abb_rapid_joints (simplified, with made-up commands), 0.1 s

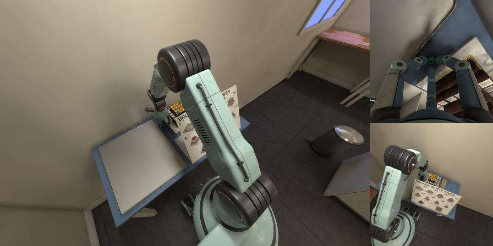R joints 1 38 97 0 38 75, 509 -13 36, 0 0 -100, 22 -97 0, 21, tips 0 -19 146, 16 10 147, -16 9 147. Torso joints 279. Base. Camera 32 166 700, 48 -36 -80, -60 -80 0
MoveAbsJ [1.4,38.0,96.9,0.4,37.5,75.3], v10, fine, tool0;
g_MoveTo 21.5;
Set_thumb [0.0,-18.7,146.4];
Set_index [16.2,9.7,146.5];
Set_middle [-16.0,9.5,146.6];
Set_torso [278.5];
Set_base [0.0,0.0,0.0];

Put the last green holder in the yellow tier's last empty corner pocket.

MoveAbsJ [1.4,38.9,96.9,0.4,36.5,75.4], v60, fine, tool0;
g_MoveTo 21.3;
Set_thumb [0.0,-19.0,146.3];
Set_index [16.7,9.6,146.5];
Set_middle [-15.9,9.4,146.8];
